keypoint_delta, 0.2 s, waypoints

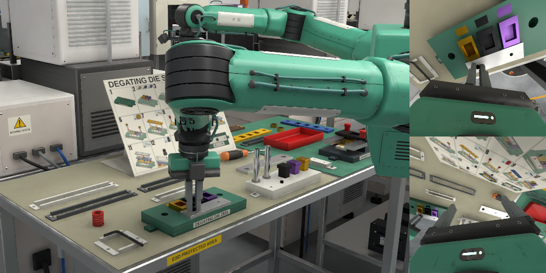R -39 278 1535, 1 100 0, 28 0 96, 110. L -20 473 1117, 0 100 0, 98 0 20, 9. Base. Camera 522, 0 27 96, 100 -1 0

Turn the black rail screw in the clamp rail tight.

R500500500 L499500500492500499509500503 B500500500
